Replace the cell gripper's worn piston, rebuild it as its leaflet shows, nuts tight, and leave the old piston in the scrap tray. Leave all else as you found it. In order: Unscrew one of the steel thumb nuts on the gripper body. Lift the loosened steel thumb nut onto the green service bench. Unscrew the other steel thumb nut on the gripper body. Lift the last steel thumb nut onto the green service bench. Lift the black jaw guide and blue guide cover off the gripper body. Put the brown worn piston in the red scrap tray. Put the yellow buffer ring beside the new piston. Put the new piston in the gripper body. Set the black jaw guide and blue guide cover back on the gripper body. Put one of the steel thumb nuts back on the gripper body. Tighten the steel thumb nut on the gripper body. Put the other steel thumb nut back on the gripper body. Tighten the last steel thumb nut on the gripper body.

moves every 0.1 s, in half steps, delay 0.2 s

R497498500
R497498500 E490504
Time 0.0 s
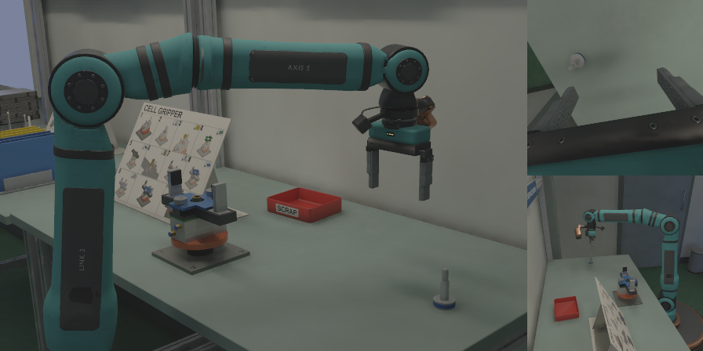C515 R557596569500600500436500577110

E466515
E433529
E401543
E379552
E373555
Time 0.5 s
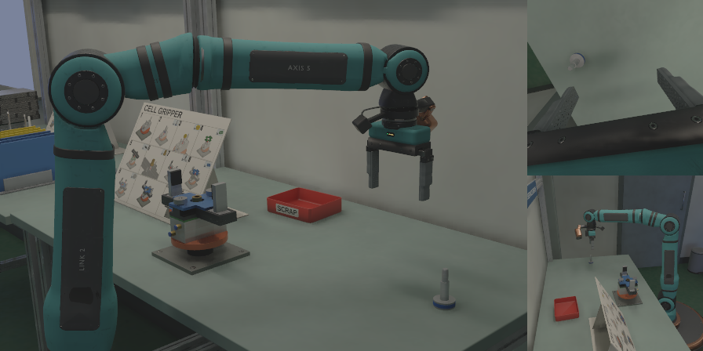C515 R557596569500600500436500577110

E384551
E410539
E446524
hold
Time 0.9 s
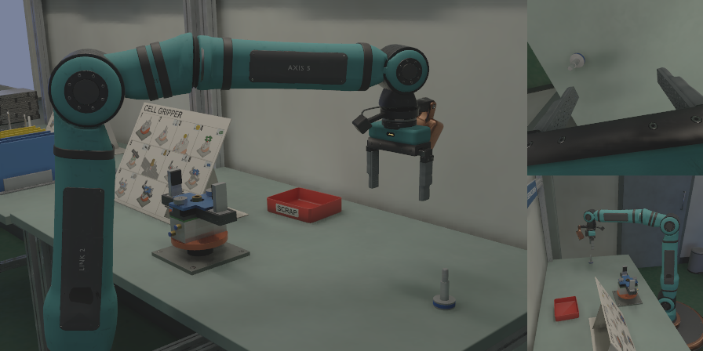C515 R557596569500600500436500577110

hold
hold
hold
hold
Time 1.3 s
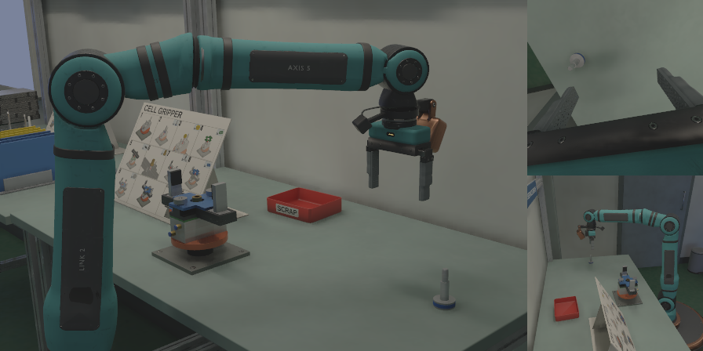C515 R557596569500600500436500577110

hold
R481494510500502500460
R462492523500506500500
R429486545500522500500
R403482562500540500500
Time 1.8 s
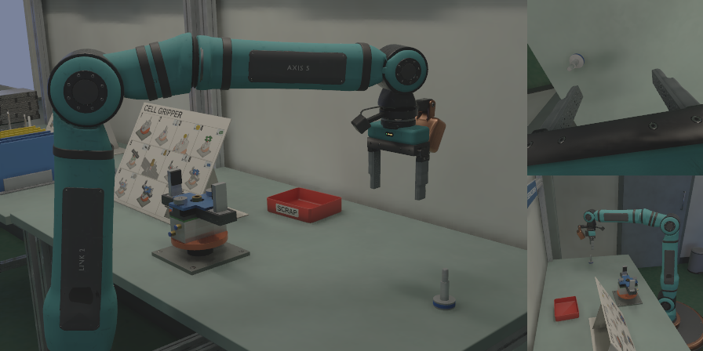C515 R555596570500600500436500577086

R383478574500562500500
R373478580501578498500
R371480581500588500500
R368480583500590500500
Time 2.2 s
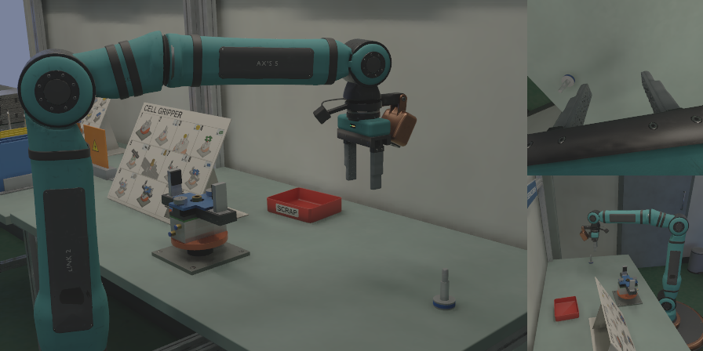C515 R539593581500600500459500591070

R369480583500590500500
R369482584502590500500
R368482582502592500500
R370482583502592502500
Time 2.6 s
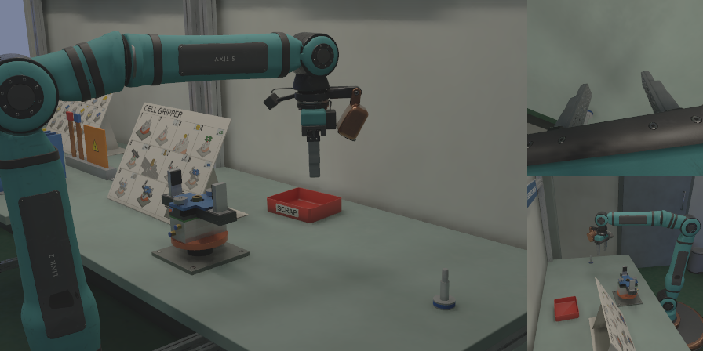C515 R516590596501600499513501599070

R370484582501592502500
R370486583501590502500
R370488583501590502500
R371490581501586501500
